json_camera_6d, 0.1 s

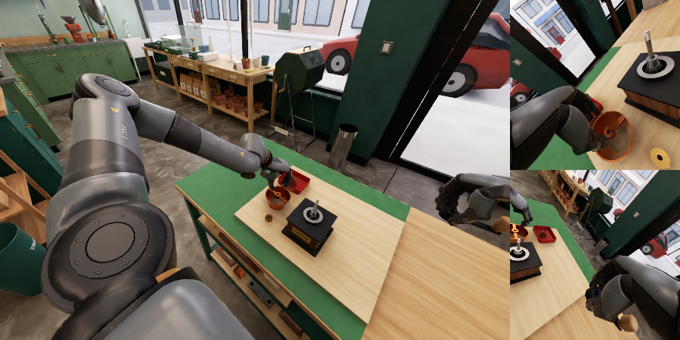R 415 92 400, 1 76 65, 26 -63 73, 17, tips 17 31 122, 25 66 123, 6 63 122, -14 43 57. L 92 57 729, 1 75 66, -90 29 -31, 37, tips 17 -20 123, 26 -74 124, 6 -74 124, -13 -40 67. Camera 1469, 0 -75 -66
{"right": {"position": [0.415, 0.092, 0.400], "rotation": [-0.966, -0.163, 0.199, 0.257, -0.633, 0.730], "gripper": 0.017, "thumb": [0.017, 0.031, 0.122], "index": [0.025, 0.066, 0.123], "middle": [0.006, 0.063, 0.122], "ring": [-0.014, 0.043, 0.057]}, "left": {"position": [0.092, 0.057, 0.729], "rotation": [0.426, 0.590, -0.685, -0.905, 0.288, -0.314], "gripper": 0.037, "thumb": [0.017, -0.020, 0.123], "index": [0.026, -0.074, 0.124], "middle": [0.006, -0.074, 0.124], "ring": [-0.013, -0.040, 0.067]}}

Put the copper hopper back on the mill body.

{"right": {"position": [0.414, 0.092, 0.399], "rotation": [-0.966, -0.162, 0.200, 0.257, -0.633, 0.730], "gripper": 0.002, "thumb": [0.023, 0.068, 0.103], "index": [0.023, 0.043, 0.114], "middle": [0.006, 0.046, 0.114], "ring": [-0.013, 0.043, 0.057]}, "left": {"position": [0.092, 0.062, 0.732], "rotation": [0.427, 0.592, -0.683, -0.904, 0.291, -0.313], "gripper": 0.037, "thumb": [0.016, -0.020, 0.124], "index": [0.026, -0.074, 0.124], "middle": [0.006, -0.074, 0.125], "ring": [-0.013, -0.040, 0.067]}}
